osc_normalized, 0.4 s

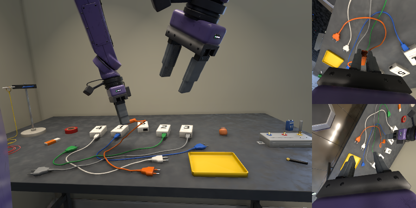R 413 123 274, 3 51 -86, 3 86 51, 55. L 434 385 127, 12 -18 -98, 32 94 -13, 19. Camera 136 -117 287, 66 73 -18, 74 -67 -4

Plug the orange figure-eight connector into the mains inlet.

[-0.012, 0.098, -0.086, 0.247, -0.009, -0.021, 0.02, -0.013, -0.086, 0.060, -0.036, -0.077, -0.426, 1.00]
